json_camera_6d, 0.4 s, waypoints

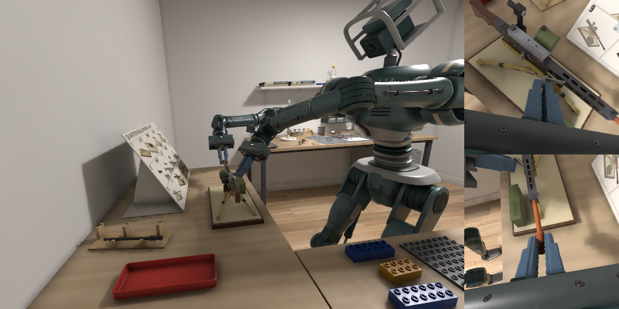R -35 27 901, 14 85 -50, -99 8 -13, 11. L 28 64 743, -53 81 -26, -62 -16 77, 3. Base. Camera 345, -4 -97 -24
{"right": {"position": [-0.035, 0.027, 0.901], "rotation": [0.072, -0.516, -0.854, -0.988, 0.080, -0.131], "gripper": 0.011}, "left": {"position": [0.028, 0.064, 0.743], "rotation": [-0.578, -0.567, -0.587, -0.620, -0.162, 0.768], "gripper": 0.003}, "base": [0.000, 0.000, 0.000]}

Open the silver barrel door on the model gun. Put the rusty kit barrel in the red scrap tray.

{"right": {"position": [-0.042, 0.014, 0.955], "rotation": [0.071, -0.515, -0.854, -0.988, 0.080, -0.131], "gripper": 0.000}, "left": {"position": [0.028, 0.064, 0.743], "rotation": [-0.578, -0.567, -0.587, -0.620, -0.162, 0.767], "gripper": 0.000}, "base": [0.000, 0.000, 0.000]}
